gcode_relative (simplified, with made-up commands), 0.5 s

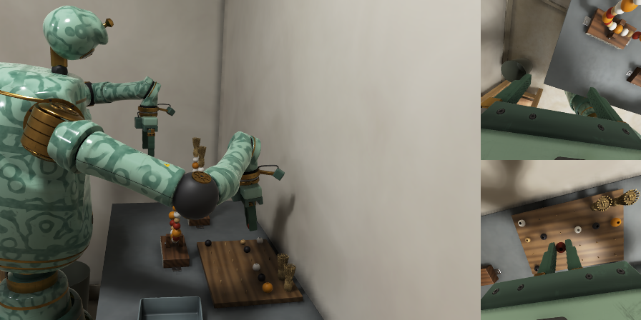R 552 -183 128, 16 -2 -99, -12 -99 0, 19. L 360 332 214, 0 -1 -100, 1 -100 1, 110. Base. Camera 123 -1173 583, 35 90 -25, 94 -35 6

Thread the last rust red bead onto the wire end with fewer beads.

T1 G91 G1 X-65.9 Y70.6 Z62.3 A0.0 B0.0 C0.0 S0.0
